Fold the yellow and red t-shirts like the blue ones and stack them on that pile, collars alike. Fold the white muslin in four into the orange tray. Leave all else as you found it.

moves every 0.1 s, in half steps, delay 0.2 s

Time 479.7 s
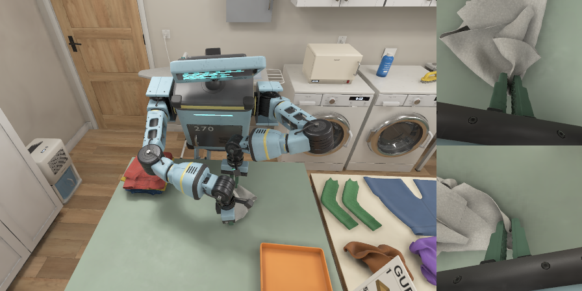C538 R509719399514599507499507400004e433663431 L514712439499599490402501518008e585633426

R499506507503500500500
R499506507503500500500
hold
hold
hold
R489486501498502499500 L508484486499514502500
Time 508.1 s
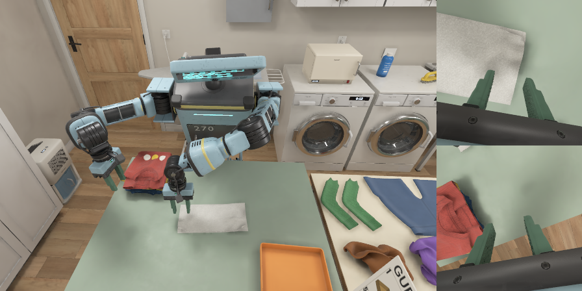C538 R406670408513599497475500403044e359642470 L458712407503599486400503501044e528628426

L500530500
L500520500e499504502
L500514500
hold
L500504500500500500503
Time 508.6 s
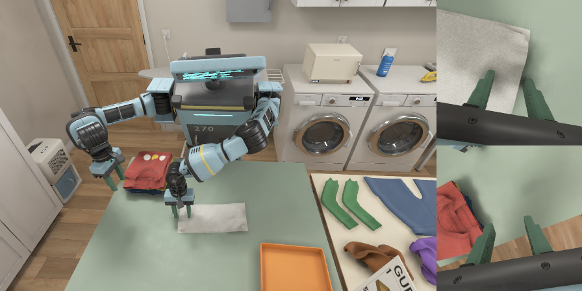C538 R406671408513599497475500403044e359643470 L458720407503599486400503501044e527633426

hold
hold
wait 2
L502504501500500500490
L504504501501500498483
hold
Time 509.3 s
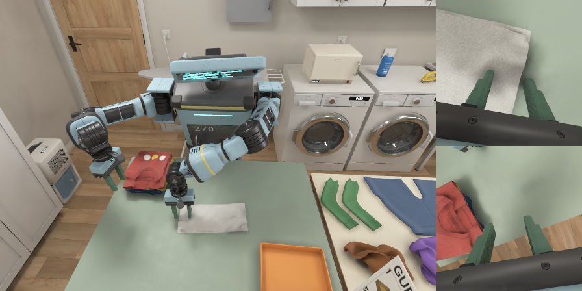C538 R406670408513599497475500403044e359643470 L459720407503599486400503501047e527633426

L506502499500500497490
L507502501500500497490
L507504501500500497493
L507502501
L506504499500500500494
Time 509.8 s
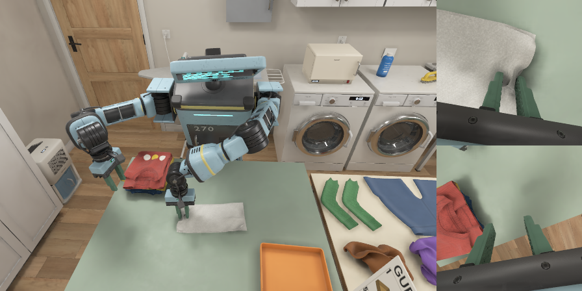C538 R406670408513599497475500403044e359643470 L460720407504599486400504501020e527633426

L508504499501500498500
L508504499
L508504499500500497500
L508504499
L507504501
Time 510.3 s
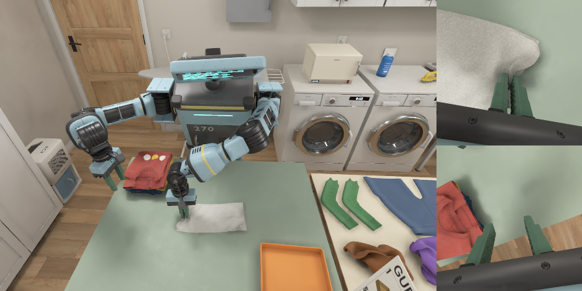C538 R406670408513599497475500403044e359643470 L461720407505599486400505501006e528632426

hold
hold
hold
L506490499
L508476499
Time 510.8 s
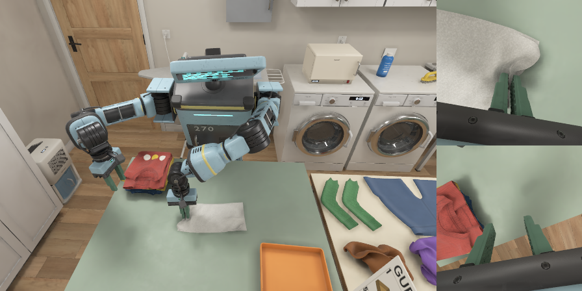C538 R406670408513599497475500403044e359643470 L462720407506599486400506501006e528632426

L511462499500500503495
L517456501504500508500
L528452499503500515500e561462489
L538452499504500521500e583462488
L548454500505500526500e603468491
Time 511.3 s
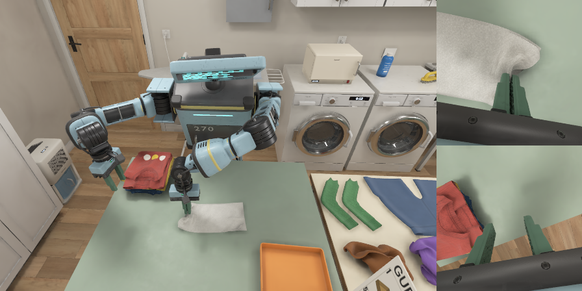C538 R406670408514599497475500403044e359643470 L465711407502599487400502501002e533628425

L553460500505500529500
L547472501503500525500
L538478499503500522500
L534490501503502520500
L534492498501502518500
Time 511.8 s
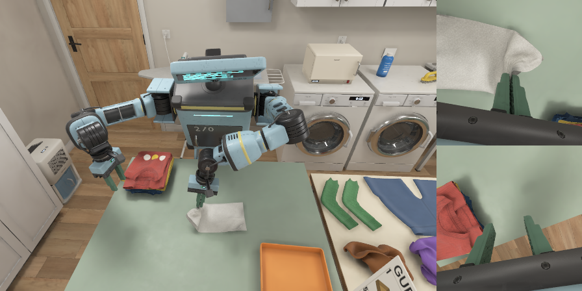C538 R406670408513599497475500403044e359643470 L478701407479597489402479501002e559620423

L534494498502500517500
L536496500504500518500
L536498500503500520500
L534500498503500520500e566518516
L533502500503500520500e559518518
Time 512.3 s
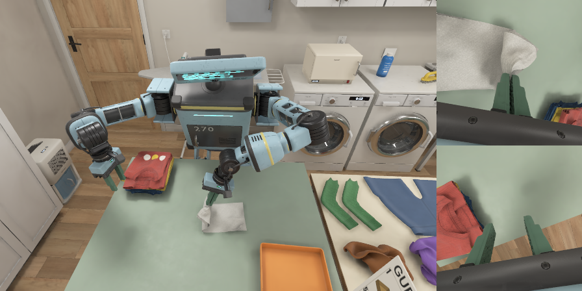C538 R406670408514599497475500403044e359643470 L487699407462592491407462501002e578624425

L534506501501502518500
L536510500502502517500
L534508498504500518500
L534510498503500520500
L533514500501502518500
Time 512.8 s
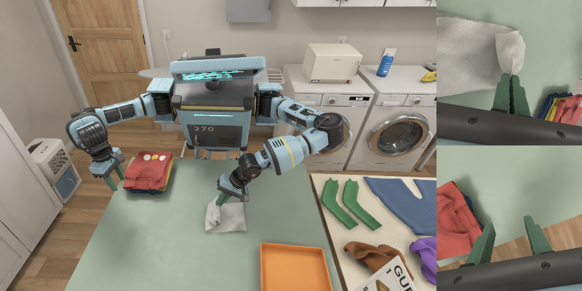C538 R406670408513599497475500403044e359643470 L496700406447584493415447501002e595630431

L530516500501502518500
L530516500503500520500
L536524500503502525500
L540532501502502530500
L536532500504502528500
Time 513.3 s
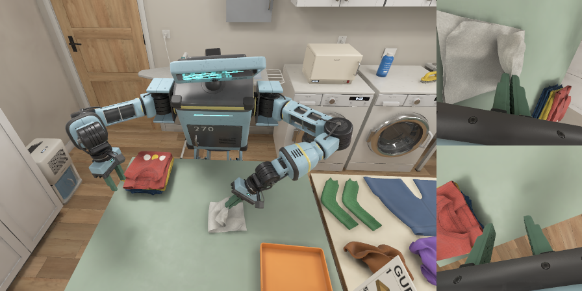C538 R406670408514599497475500403044e359643470 L505704406432573495427432501002e609640439

L526526500502502524500
L514516498
L506506499499500504500
hold
hold
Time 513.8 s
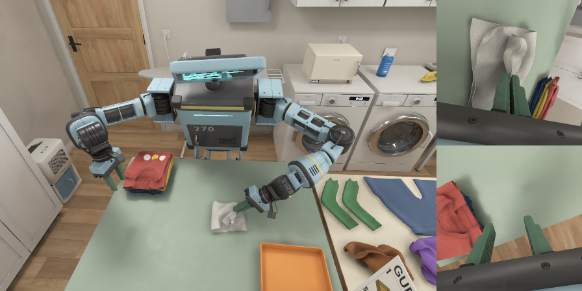C538 R406670408513599497475500403044e359643470 L512710406419559496441419501002e619655449

L507510501500500503500
L514518501499500507500
L514520501
L510514500500500503510
L503506500502500501508
